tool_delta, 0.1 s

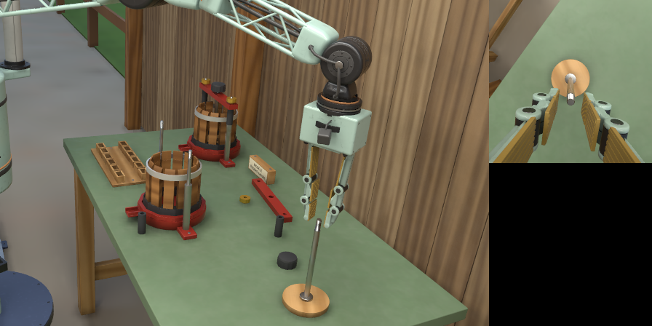R 222 585 1096, 0 100 0, -84 0 55, 36. Base. Camera 832, 4 40 91, 100 -9 0

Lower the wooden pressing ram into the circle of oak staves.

R500500548500500500500 B500500500
